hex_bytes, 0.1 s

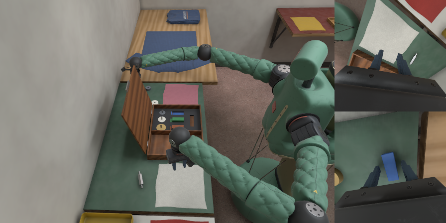R -287 1164 1444, -20 98 -1, -6 0 100, 58. L 26 988 636, 0 100 0, -96 0 -29, 38. Base. Camera 1189, -2 70 71, 100 3 0

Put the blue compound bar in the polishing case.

8038007FC800800800D34800800800800800800A71800800800
